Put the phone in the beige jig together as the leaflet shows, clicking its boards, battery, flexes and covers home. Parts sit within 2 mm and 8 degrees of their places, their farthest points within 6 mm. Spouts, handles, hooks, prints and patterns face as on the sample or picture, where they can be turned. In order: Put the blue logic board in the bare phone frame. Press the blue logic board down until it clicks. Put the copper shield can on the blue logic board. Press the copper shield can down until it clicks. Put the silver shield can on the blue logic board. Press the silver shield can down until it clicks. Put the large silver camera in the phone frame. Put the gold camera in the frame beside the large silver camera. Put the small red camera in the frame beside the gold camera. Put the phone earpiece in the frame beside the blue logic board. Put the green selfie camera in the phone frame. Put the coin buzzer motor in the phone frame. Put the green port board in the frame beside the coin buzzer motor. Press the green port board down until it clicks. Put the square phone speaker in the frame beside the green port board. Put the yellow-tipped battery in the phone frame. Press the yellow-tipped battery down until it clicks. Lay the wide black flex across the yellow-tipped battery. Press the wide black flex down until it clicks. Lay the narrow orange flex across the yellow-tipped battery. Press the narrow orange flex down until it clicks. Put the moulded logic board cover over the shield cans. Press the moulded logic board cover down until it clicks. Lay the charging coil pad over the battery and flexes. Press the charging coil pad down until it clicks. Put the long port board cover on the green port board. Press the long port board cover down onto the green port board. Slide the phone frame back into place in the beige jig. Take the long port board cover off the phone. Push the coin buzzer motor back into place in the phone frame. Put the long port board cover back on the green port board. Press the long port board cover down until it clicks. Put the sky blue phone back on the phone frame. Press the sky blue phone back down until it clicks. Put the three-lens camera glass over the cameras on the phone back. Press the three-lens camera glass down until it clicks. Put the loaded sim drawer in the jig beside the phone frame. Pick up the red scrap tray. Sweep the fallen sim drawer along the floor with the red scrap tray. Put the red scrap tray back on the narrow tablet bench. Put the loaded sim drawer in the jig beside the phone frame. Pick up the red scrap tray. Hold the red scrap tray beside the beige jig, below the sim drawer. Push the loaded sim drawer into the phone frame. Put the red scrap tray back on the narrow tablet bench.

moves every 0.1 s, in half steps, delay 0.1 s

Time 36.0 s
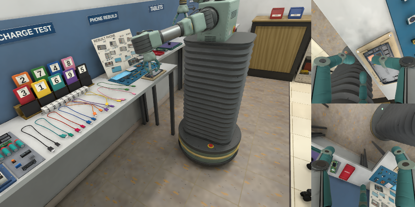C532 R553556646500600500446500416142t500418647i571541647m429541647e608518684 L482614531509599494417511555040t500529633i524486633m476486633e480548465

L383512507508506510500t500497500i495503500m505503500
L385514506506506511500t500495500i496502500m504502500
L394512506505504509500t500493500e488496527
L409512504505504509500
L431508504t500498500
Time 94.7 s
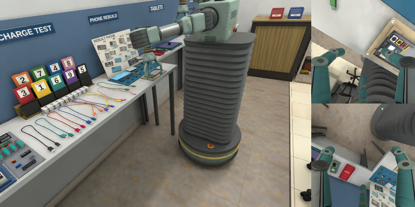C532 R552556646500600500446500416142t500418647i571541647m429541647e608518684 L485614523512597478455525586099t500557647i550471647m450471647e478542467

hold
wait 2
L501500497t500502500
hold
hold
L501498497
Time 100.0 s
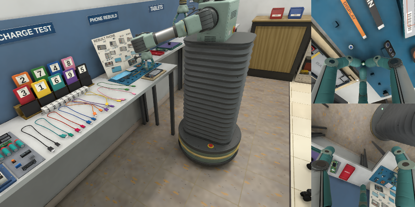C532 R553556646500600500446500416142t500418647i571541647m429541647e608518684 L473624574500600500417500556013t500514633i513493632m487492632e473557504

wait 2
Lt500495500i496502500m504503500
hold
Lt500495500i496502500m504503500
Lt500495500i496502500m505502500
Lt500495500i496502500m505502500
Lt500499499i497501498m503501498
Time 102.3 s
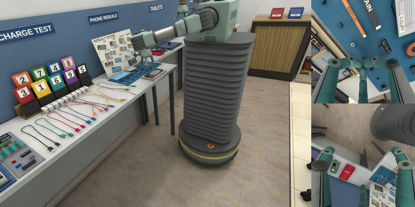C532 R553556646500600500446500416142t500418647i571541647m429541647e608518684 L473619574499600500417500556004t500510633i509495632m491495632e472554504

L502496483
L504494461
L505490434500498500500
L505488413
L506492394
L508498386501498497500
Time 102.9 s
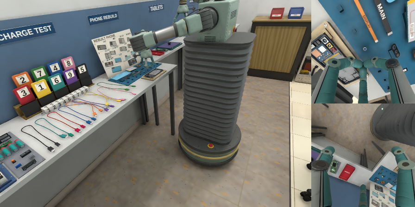C532 R553556646500600500446500416142t500418647i571541647m429541647e608518684 L474618564499600500417499555004t500510633i509495632m491495632e473553494

L507506389t500497497i497502498m503502498
L508508402500498500500
L507508425
L505506447
L502502471
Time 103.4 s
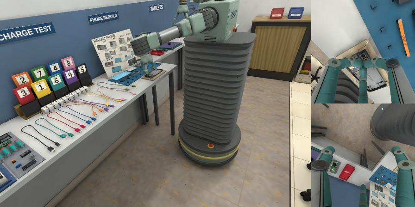C532 R552556646500600500446500416142t500418647i571541647m429541647e608518684 L475619540500600501416499554004t500510632i509495632m491495632e478551470

L502500487499500498500
hold
hold
hold
hold
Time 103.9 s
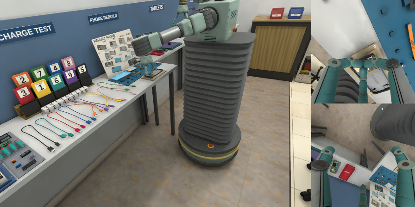C532 R552556646500600500446500416142t500418647i571541647m429541647e608518684 L475620537500600500416500554004t500510632i509495632m491495632e479551467

hold
L502504499
L502510499500498500500
L504512498
L502508499
L502504499
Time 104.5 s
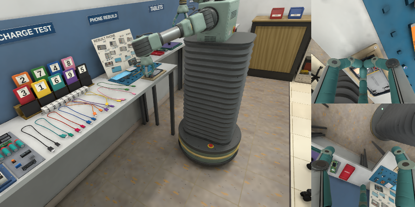C532 R552556646500600500446500416142t500418647i571541647m429541647e608518684 L475622536501600500415500553004t500510632i509495632m491495632e479552467

hold
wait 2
Lt500498499i499501499m501501499
Lt500499500i499500500m501500500
Lt500502500i501499500m499499500
Lt500503500i503498500m497498500
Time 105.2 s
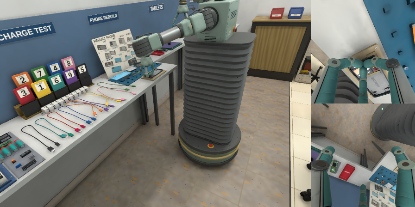C532 R552556646500600500446500416142t500418647i571541647m429541647e608518684 L475622537500600500415500553004t500510633i509495632m491495632e479552467

Lt500504500
Lt500503500m497498500
Lt500502500
hold
L502492499
L502484499
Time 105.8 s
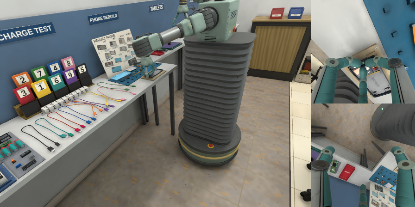C532 R552556646500600500446500416142t500418647i571541647m429541647e608518684 L475622537500600500415500553012t500514632i512493632m488493632e480552467

L502476499
L503472501
L503474501
hold
hold
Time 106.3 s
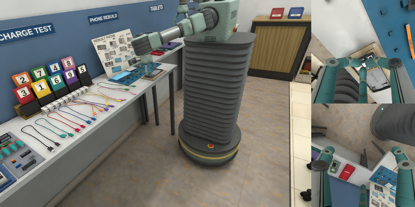C532 R552556646500600500446500416142t500418647i571541647m429541647e608518684 L475618537500600500415500553012t500514632i512493632m488493632e479550467

hold
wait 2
L497496511
L494496526
L487494546
L481494561
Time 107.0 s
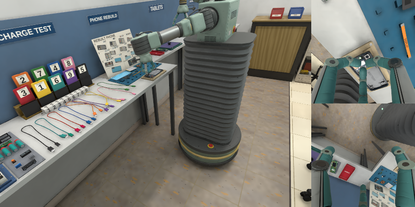C532 R552556646500600500446500416142t500418647i571541647m429541647e608518684 L474617540501600500415500553012t500514632i512493632m488493632e478550469

L475496575
L474502582
L477504579501502502500
L478506569
L483504553
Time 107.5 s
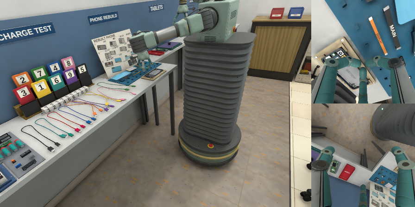C532 R552556646500600500446500416142t500418647i571541647m429541647e608518684 L469617556501600500416501554012t500514632i512493632m488493632e474552486

L488504536
L494502519
L499500507
hold
hold
hold
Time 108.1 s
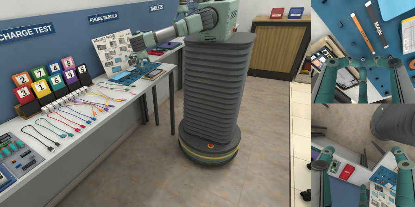C532 R553556646500600500446500416142t500418647i571541647m429541647e608518684 L466619564500600500416500554012t500514632i512493632m488493632e473552494

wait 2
L501510497
L501520497
L503526496
L502520499
hold
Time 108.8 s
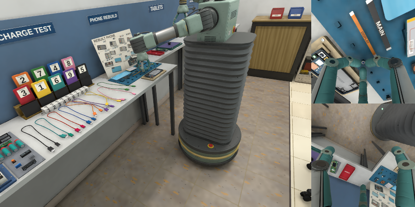C532 R552556646500600500446500416142t500418647i571541647m429541647e608518684 L466622564500600500416500554012t500514632i512493632m488493632e473554494

L502502499
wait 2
Lt500495500i496502500m504502500
hold
Lt500495500m504503500
Lt500495500i496502500m504503500
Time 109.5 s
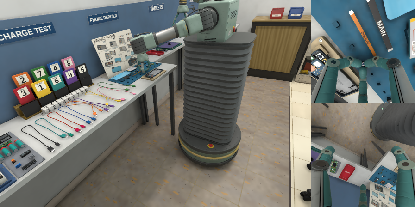C532 R553556646500600500446500416142t500418647i571541647m429541647e608518684 L466624564500600500416500554006t500511633i510494632m490494632e473555494

Lt500500499i499500500m500501500
Lt500498498i496502497m503502497
Li496503496m504502496
Lm504501497
hold
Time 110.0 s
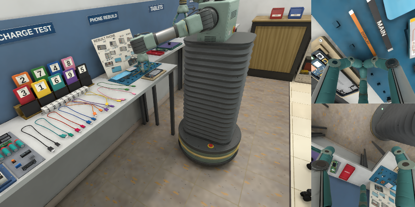C532 R552556646500600500446500416142t500418647i571541647m429541647e608518684 L466623564500600500416500554004t500509632i509495633m491495633e473555494

Li496502497
hold
hold
L502496499
L502492499
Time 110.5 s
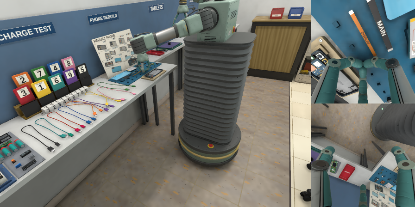C532 R553556646500600500446500416142t500418647i571541647m429541647e608518684 L466623564500600500416500554004t500510633i509495633m491494633e473555494

L502486499
L501480497
L501476497
L501476497
L502482499
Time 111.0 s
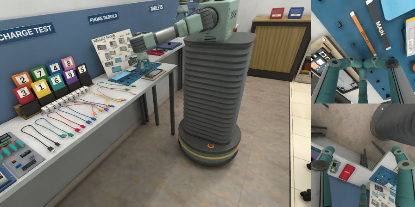C532 R552556646500600500446500416142t500418647i571541647m429541647e608518684 L466621564500600500416500554004t500510633i509495633m491494633e473554494

hold
hold
hold
L517496498
L535494497
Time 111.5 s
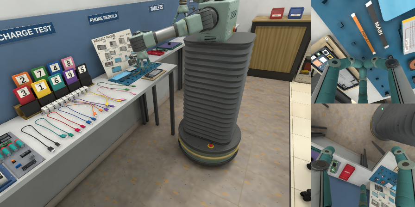C532 R552556646500600500446500416142t500418647i571541647m429541647e608518684 L466619564500600500416500554004t500510633i509495633m491494633e473553494

L559492495
L579490493
L595494491
L604498491
L603504492
